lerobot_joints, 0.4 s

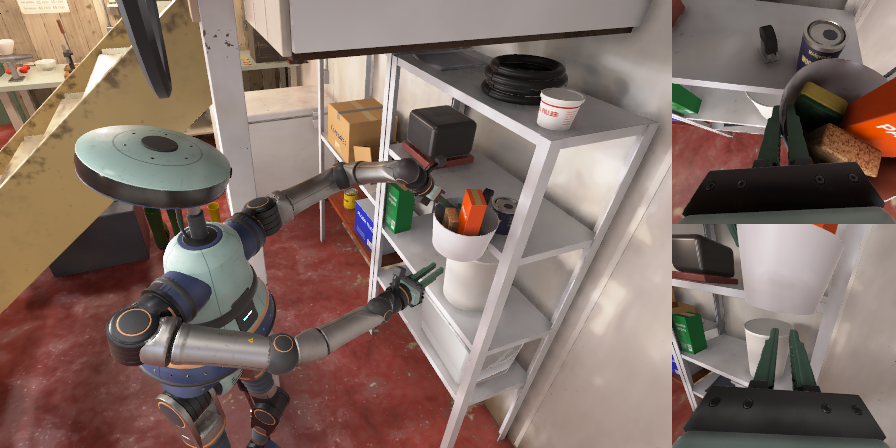R joints 75 -22 -91 41 -113 -10 9, 538 352 1154, 41 91 3, 91 -41 2, 15. L joints 102 67 -74 95 -129 100 72, 522 508 1266, 49 55 -68, 81 -58 11, 7. Torso joints 434. Camera 643 -558 1938, -34 74 -59, 91 42 1
{"right_j1.pos": 74.7, "right_j2.pos": -22.3, "right_j3.pos": -91.4, "right_j4.pos": 41.0, "right_j5.pos": -113.1, "right_j6.pos": -9.7, "right_j7.pos": 9.0, "right_grip.pos": 19, "left_j1.pos": 102.0, "left_j2.pos": 66.7, "left_j3.pos": -74.3, "left_j4.pos": 94.5, "left_j5.pos": -129.2, "left_j6.pos": 99.7, "left_j7.pos": 72.0, "left_grip.pos": 9, "t1.pos": 434.1}

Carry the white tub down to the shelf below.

{"right_j1.pos": 76.8, "right_j2.pos": -22.4, "right_j3.pos": -90.1, "right_j4.pos": 41.6, "right_j5.pos": -112.3, "right_j6.pos": -7.8, "right_j7.pos": 9.1, "right_grip.pos": 19, "left_j1.pos": 102.2, "left_j2.pos": 65.9, "left_j3.pos": -72.9, "left_j4.pos": 102.2, "left_j5.pos": -127.6, "left_j6.pos": 105.7, "left_j7.pos": 78.4, "left_grip.pos": 1, "t1.pos": 434.3}
